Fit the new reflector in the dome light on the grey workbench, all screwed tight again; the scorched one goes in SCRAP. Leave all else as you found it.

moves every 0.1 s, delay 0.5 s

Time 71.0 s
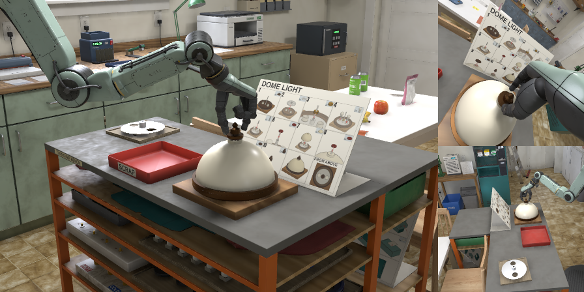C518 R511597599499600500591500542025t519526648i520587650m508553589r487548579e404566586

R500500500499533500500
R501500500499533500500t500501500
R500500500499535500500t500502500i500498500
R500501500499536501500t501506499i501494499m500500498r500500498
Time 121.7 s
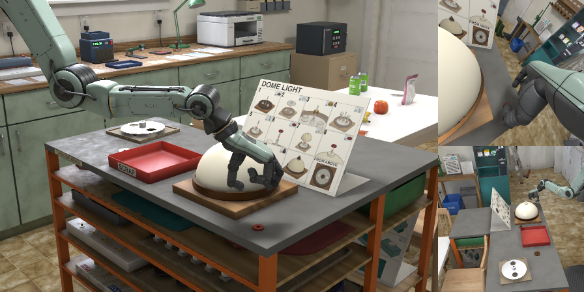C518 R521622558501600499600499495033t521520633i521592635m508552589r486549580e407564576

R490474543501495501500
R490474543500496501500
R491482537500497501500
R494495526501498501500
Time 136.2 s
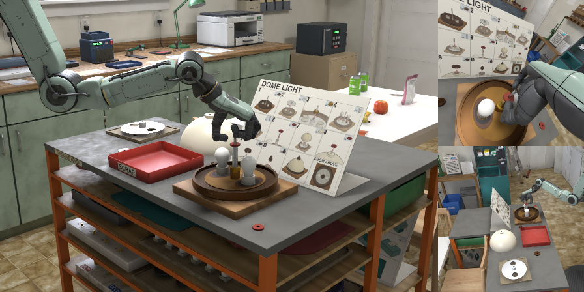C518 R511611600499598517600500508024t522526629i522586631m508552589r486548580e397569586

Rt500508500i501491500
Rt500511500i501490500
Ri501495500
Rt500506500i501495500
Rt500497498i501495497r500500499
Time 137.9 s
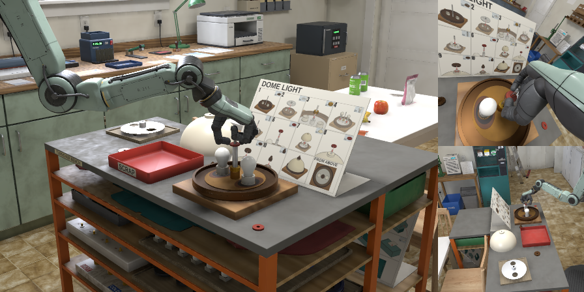C518 R511611600499598517600500508011t524534629i523576631m508552581r486548573e397569586

R485465529
R478485538r500502499
R474504544500499501500
R474516546
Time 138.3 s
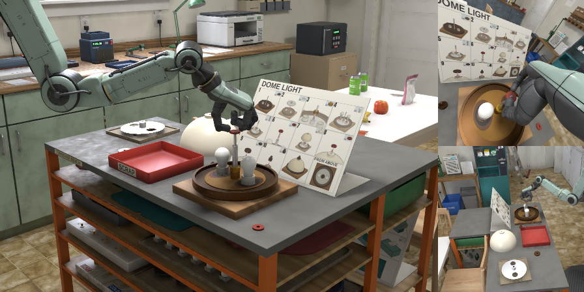C518 R511596600500598517600499508010t523534629i524575631m508552577r486550569e400567586

R474520545
R475522543500499500500
R475522543
R475522543
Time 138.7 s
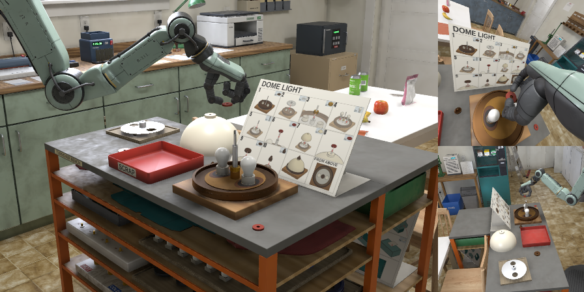C518 R502586616499599517600500508011t523534630i524574631m508554576r486552567e396569591

R475522544501499500500
R475522543
R475521543
R475522543
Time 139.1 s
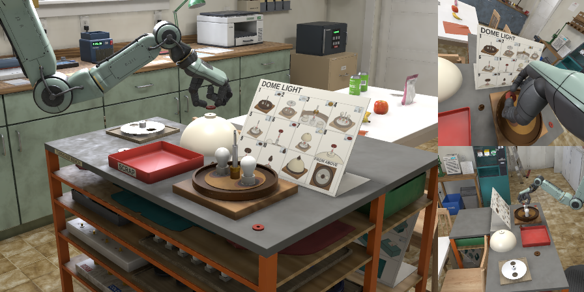C518 R490595636499599516600500509011t523534630i524574631m508554575r486552567e385572595

R475521543
R475521543501499500500
R475521543
R476521543
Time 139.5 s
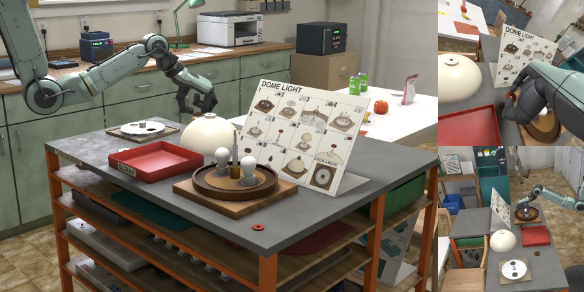C518 R480604653499599517600500509011t523534630i524574631m508554575r486552567e378573597

R476521543500499500500
R475521543
R475521543
R475521543
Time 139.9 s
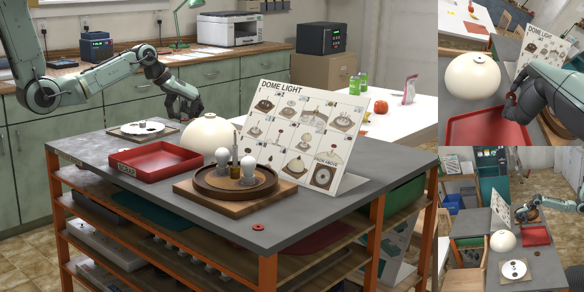C518 R467615675499599517599500510012t523534630i524574631m508554575r486552567e376573600

R475522542501499501500
R478528538
R482533531
R489533519
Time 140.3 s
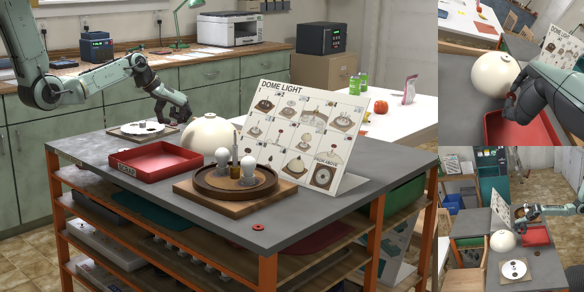C518 R456624694499599516599499511012t523534630i524574631m508554575r486552567e377571607

R496529507
R500516500
hold
R501500498
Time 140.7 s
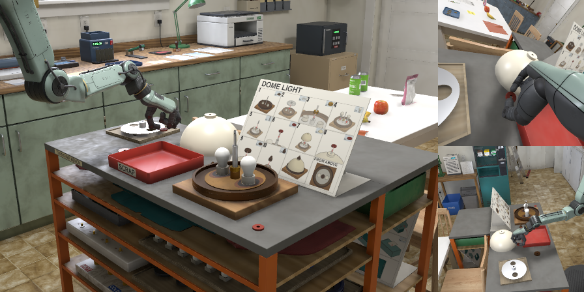C518 R446637711498599516599500511012t523534630i524574631m508554575r486552567e379568618

hold
hold
hold
R500503499
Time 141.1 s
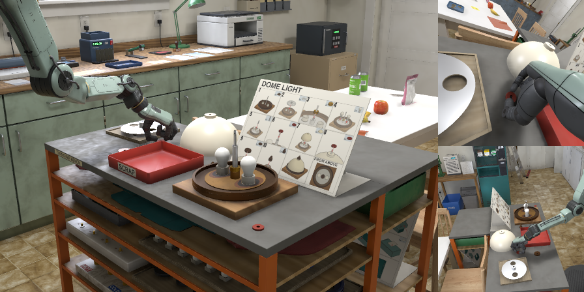C518 R445645713498599517599500512012t523534630i524574631m508554575r486552567e380567621

R500505499
R500505500
R500504500t500508496i502491496
Rt500503499i501497499
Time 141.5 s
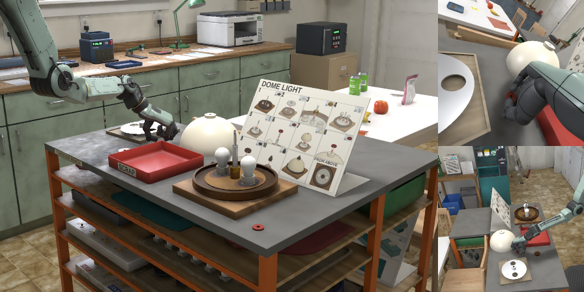C518 R445645713498599517599500512012t523534630i524574631m508554575r486552567e380567621

Rt500499500i500501500
hold
Rt500498500
Rt500497500i499504500m500499503r500499503
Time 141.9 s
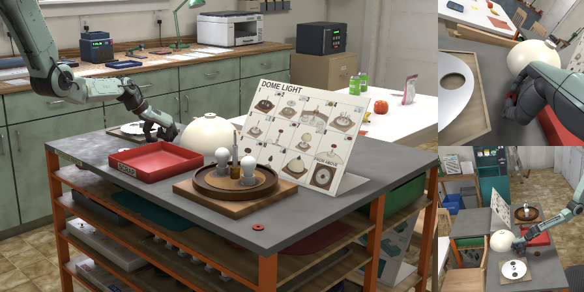C518 R445647713498598517599500512012t523534630i524574631m508554575r486552567e380567621

Rt500495499i499507499m500499507r500499506
Rt500492501i499510499r500499506
R500500500t499495499m500500507r500499507
Rt500498499m499500507r500499505
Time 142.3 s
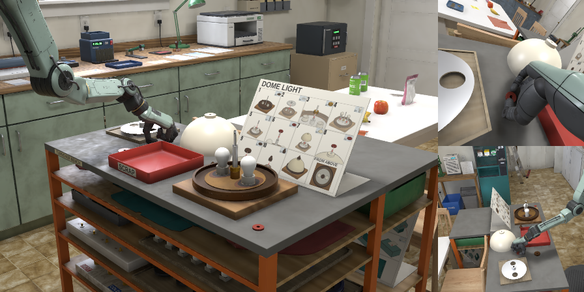C518 R445647713498598517599500512013t523533630i524575632m508554575r486552567e380567621

Rt500501499r500498505
Rm500499504r500498503
Rt500501500
hold
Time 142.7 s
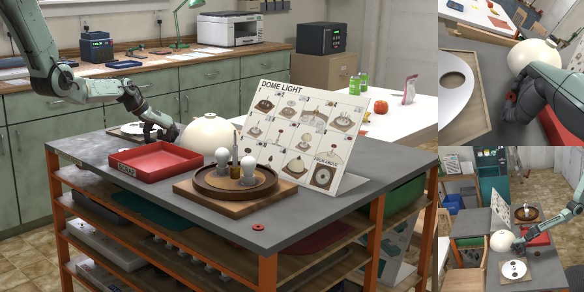C518 R445647713498598517599500512023t523526630i523583631m508553582r486551573e380567621

Rm500500501
R500498500
R500487500
R500475500
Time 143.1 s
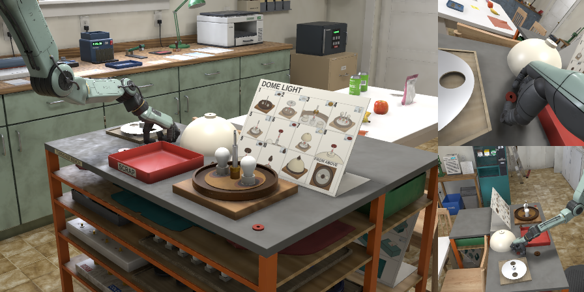C518 R445647713498598517599500512024t522526629i522586631m508552589r486548579e380567621

R500472500
R500476500
R500486500
hold
hold
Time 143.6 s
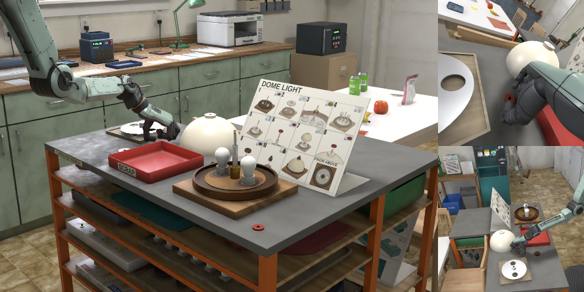C518 R445640713498598517599500512024t522527629i522586631m508552590r486548579e379568620

hold
hold
Rt500500501i499501502
Rt501494509i498509511
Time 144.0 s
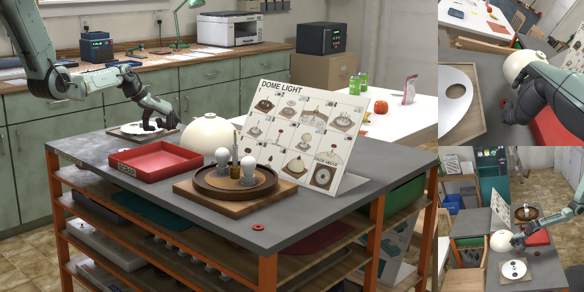C518 R445635713498598517599500512024t522527629i522586631m508552590r486548579e379568619

Rt501480518i497524518
Rt501467518i498531516
Rt500468510i500525507
Rt497481501i501513500
Rt496491498i500506498
hold
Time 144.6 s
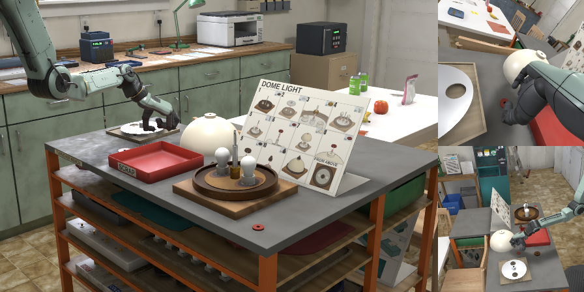C518 R445635713498598517599500512029t523524634i521592638m508552590r486548579e379568619

hold
Ri500504499
hold
hold
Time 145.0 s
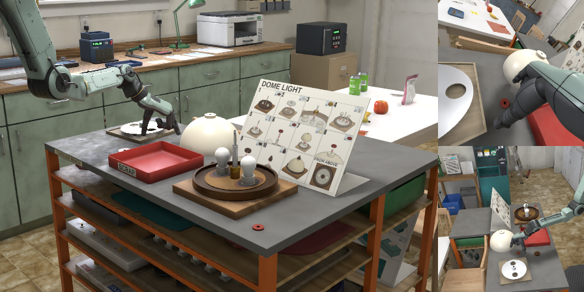C518 R445635713498598517599500512078t521489648i520620650m508552590r486548579e379568619

hold
R501485499t500509502i500497501
R502470496t500512501i500494501
R508465485500499499500t500514501i500491501
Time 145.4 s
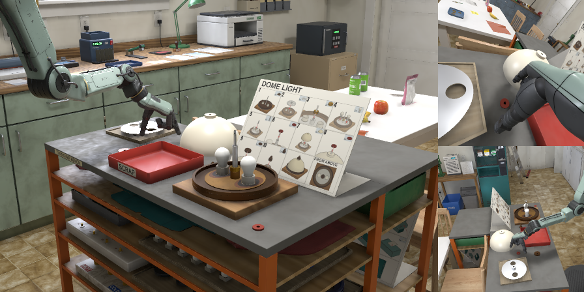C518 R445635713498598517599500512083t519487647i519624649m508552590r486548579e379568619

R515467473500497500500t500512500i500490501
R520473465499497500500t500511500i500490500
R523480460499497500500t500511500i500489500
R524483458499497500500t500511500i500489500
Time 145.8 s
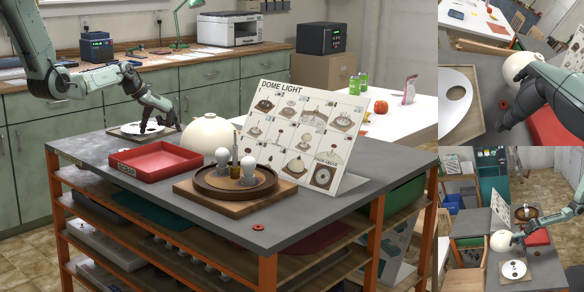C518 R446628712498598517599500511074t520494649i520622649m508552590r486548579e378569618

R525483458499497500500t500511500i500489500
R524483458500497500500t500510500i500489500
R524484458500497500500t500509500i500489500
R524484458499497500500t500508500i500489500
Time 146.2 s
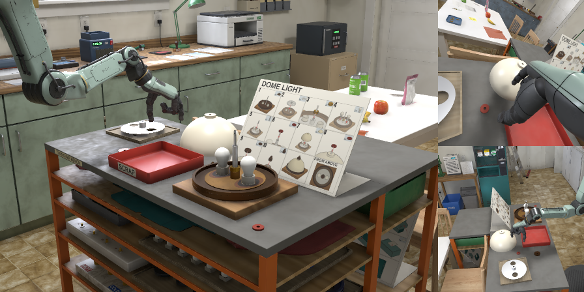C518 R454616698498599517599500516053t520508649i520608650m508552590r486548579e377571608

R524484458499497500500t500509500i500489500
R524483458499497500500t500509500i501490500
R524483459499497500500t500503499i500495499m500500499
R524483459499497499500t500498500i500499500m499500500
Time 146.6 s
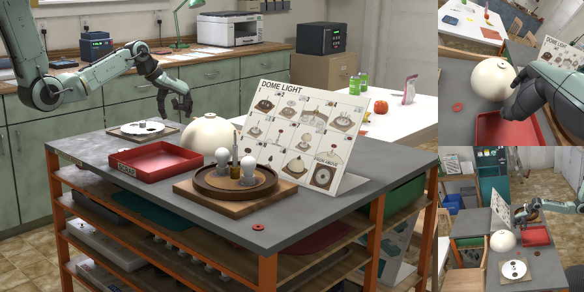C518 R465608679497599517598500521034t520520649i520594650m508552590r486548579e377573601

R524484458499497500500t499500500i500498500m499500500
R524483458499497500500t500502500i500498500m499500500
R524483459499498500500t501511498i501490498m501500497r500501498
R524484459499498500500t501502500i500499500m501500500r500500501
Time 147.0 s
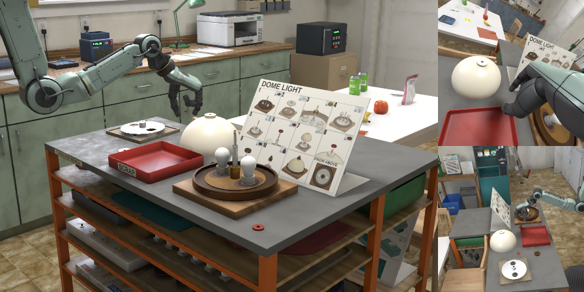C518 R476601660496599516597500526019t519530649i520583650m508552590r486548579e380573597

R524483458499497500500t500503500i500497500r500500501
R524483458499497500500t500507499i501493499m500500498r500500498
R524483458499497500500t500498500i500502500m500500501r500500501
R524483459499497500500t500497501i499504501r500500501
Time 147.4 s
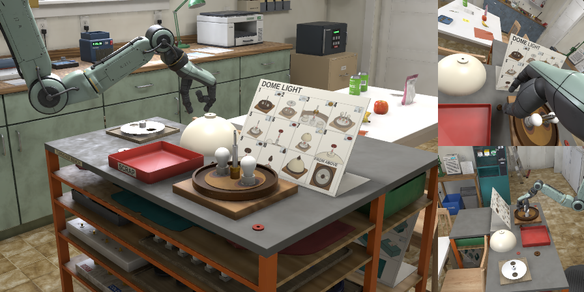C518 R488592639495599515595500531012t520534648i521578649m508552588r486549578e386571595

R524484459499497500500r500500502
R524489458499497500500
R524497457499497499500
R522513463499497499500
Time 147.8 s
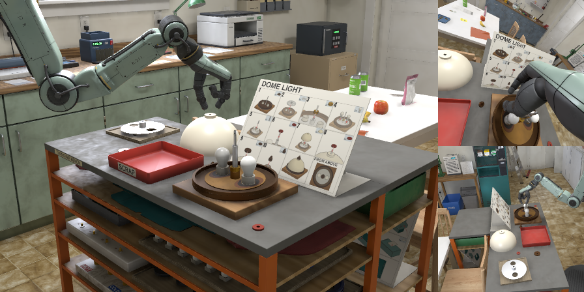C518 R499585620495599514593500536009t520536648i521576649m508552588r486548579e397568591

R517530471
R510542483
R504546493
R500540499
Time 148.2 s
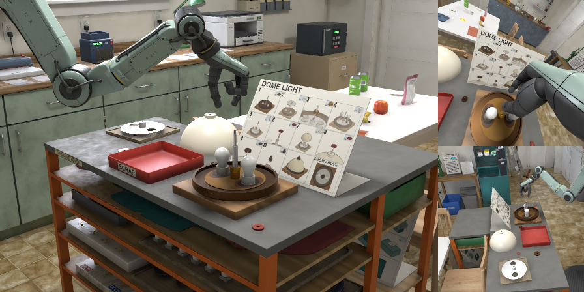C518 R508581603494599513592500540016t520532649i520581650m508552590r486548580e409564584

R499530501
R499516501
hold
hold
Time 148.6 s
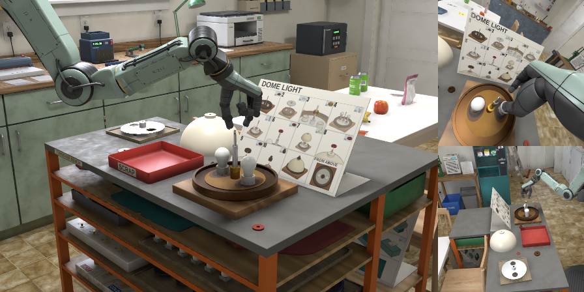C518 R514598594494599513591500541016t520532649i520581650m508552590r486548580e409563581

hold
hold
hold
hold
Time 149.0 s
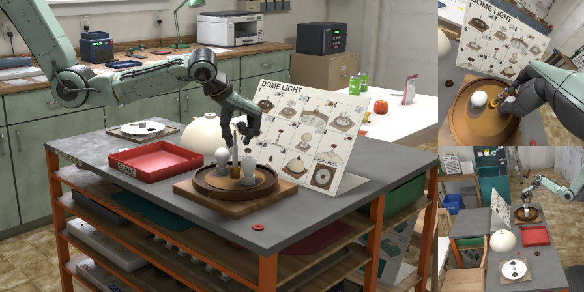C518 R513606594495599513591500541016t520532649i520581650m508552590r486548580e407564581

R497509507500499500500
R495518513
R495521511
R497518506
R498510503
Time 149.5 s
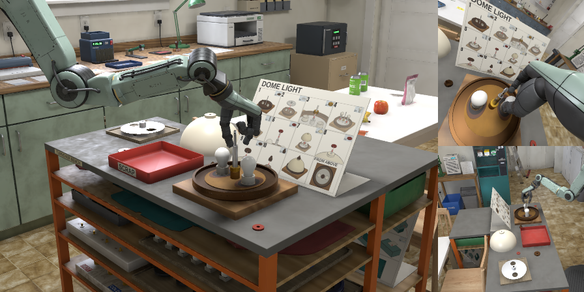C518 R513606594495599512591500541016t520532649i520581650m508552590r486548580e407564582

hold
hold
R500500500t500504500i500497500
Rt500507500i501494500
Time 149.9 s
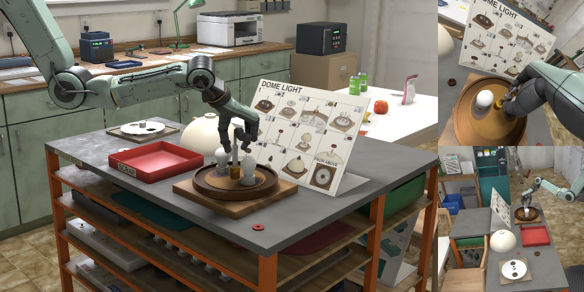C518 R512613598494599512591500542016t520532649i520581650m508552590r486548580e404566583

Ri501493500
Rt500506500i501493500
Rt500505500i501494500
Rt500505500i501494500
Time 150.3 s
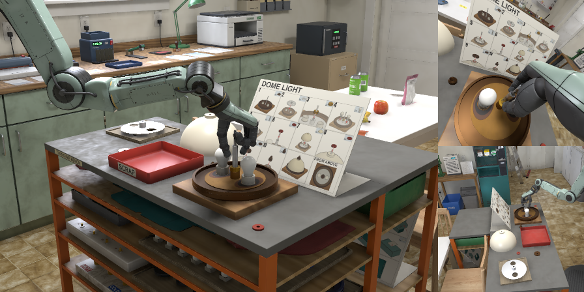C518 R511615599495599512591500542016t520532649i520581650m508552590r486548580e404566583

Rt500501499i500497499
Rt500506498i500493498m500500499r500500499
Rt501511496i502489496m500500496r500500496
Rt501515495i502486495
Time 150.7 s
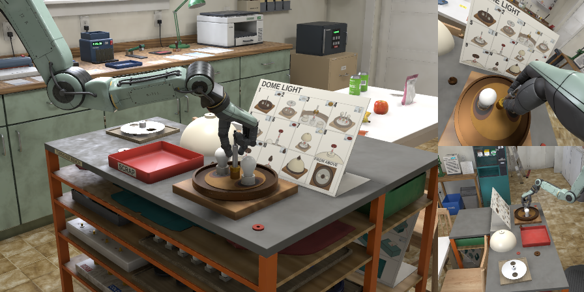C518 R511615599495599512591500542004t520539649i521573651m508552590r486548580e404566583

Rm500500496r500500496
Rt502514496m500500496r500500497
Rm500500496r500500497
Rm500500496r500500497
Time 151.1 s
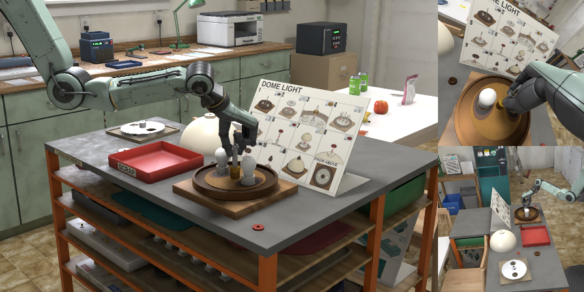C518 R511615599495599512591500542002t519540649i521570650m508552589r486549579e404566583

Rm500500496r500501497
R500498500
R500486500t503514496m500500496r500501497
R500472500
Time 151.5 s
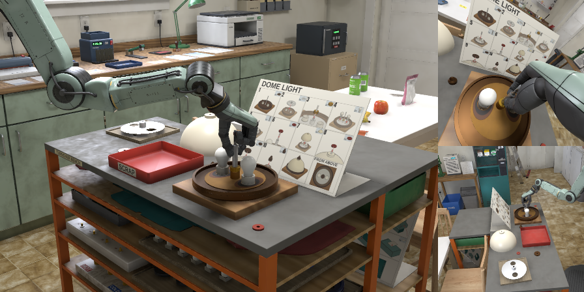C518 R511615599495599512591500542001t519541648i521570650m508552584r486549574e404566583

R500461500500500501500m500501497r500501497
R500454500
R500451500
R498455502m500501499r500501499
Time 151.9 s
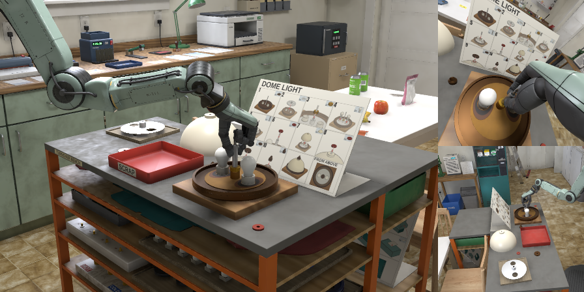C518 R511612599495599512591500542001t519541648i521570650m508553579r486550571e404566583

R489476512500501501500
R479499523
R473516529500501500500
R472524531501502500500
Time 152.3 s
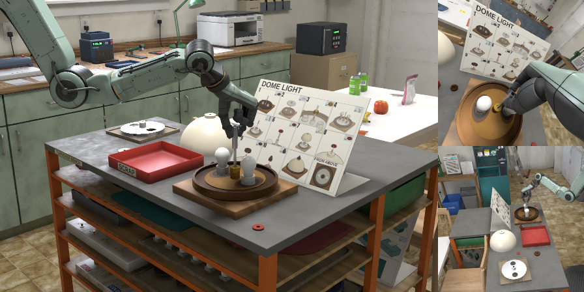C518 R511596599495599512591500542001t519541648i521570650m508553576r486551568e408564583

R471528530501502501500
R472528529500502500500
R473529529500502500500
R474531528500502500500
